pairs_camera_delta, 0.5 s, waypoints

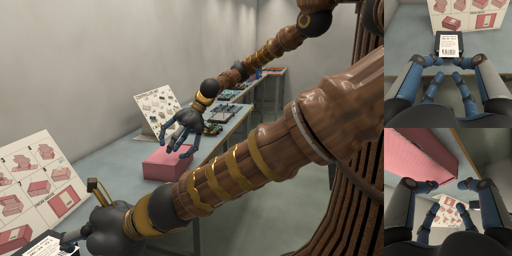R -77 83 1114, -53 84 8, -19 -3 -98, 71, tips 0 -45 179, 45 0 179, 0 45 179, -46 0 179. L -238 268 616, -72 47 51, -10 -80 60, 39, tips 0 30 179, 30 0 179, 0 -29 178, -29 0 179. Base. Camera 1362, -4 -95 -31

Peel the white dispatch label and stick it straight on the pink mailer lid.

R: position x=+0 y=+0 z=+0 rotation rx=-0.1 ry=+0.0 rz=+0.0 grip=+1 thumb thumb_x=+0 thumb_y=+0 thumb_z=+0 index index_x=+0 index_y=+0 index_z=+0 middle middle_x=+1 middle_y=+0 middle_z=+0 ring ring_x=+1 ring_y=+0 ring_z=+0 | L: position x=-24 y=+29 z=+25 rotation rx=+1.2 ry=-1.0 rz=+3.1 grip=+1 thumb thumb_x=+0 thumb_y=+0 thumb_z=+1 index index_x=+0 index_y=+0 index_z=+0 middle middle_x=+0 middle_y=+0 middle_z=+0 ring ring_x=+0 ring_y=+0 ring_z=+0 | base forward=+0 left=+0 turn_left=+0.0
